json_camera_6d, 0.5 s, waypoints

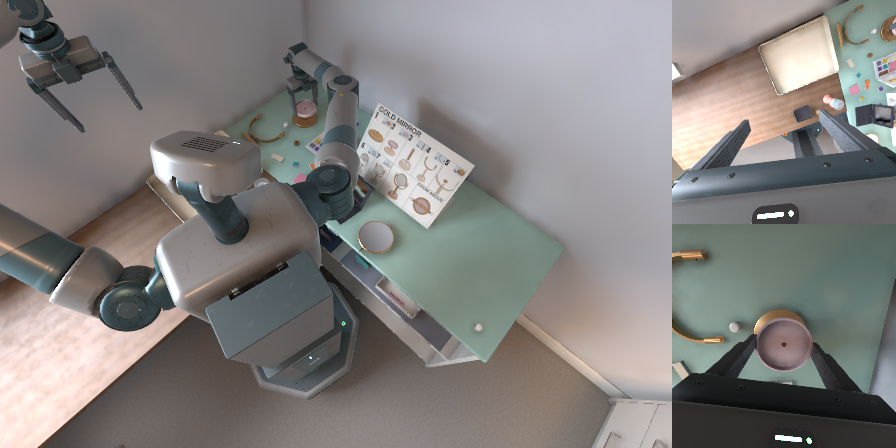R -141 -534 1438, 0 45 89, 81 -52 26, 99. L -554 -267 766, 0 45 89, 84 -48 24, 128. Base. Camera 1110, 0 -45 -89
{"right": {"position": [-0.141, -0.534, 1.438], "rotation": [-0.581, -0.726, 0.367, 0.814, -0.521, 0.259], "gripper": 0.099}, "left": {"position": [-0.554, -0.267, 0.766], "rotation": [-0.535, -0.753, 0.382, 0.845, -0.477, 0.242], "gripper": 0.128}, "base": [0.000, 0.000, 0.000]}

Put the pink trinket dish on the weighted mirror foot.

{"right": {"position": [-0.146, -0.530, 1.437], "rotation": [-0.583, -0.726, 0.364, 0.812, -0.523, 0.258], "gripper": 0.085}, "left": {"position": [-0.555, -0.266, 0.766], "rotation": [-0.535, -0.754, 0.381, 0.845, -0.478, 0.241], "gripper": 0.128}, "base": [0.000, 0.000, 0.001]}
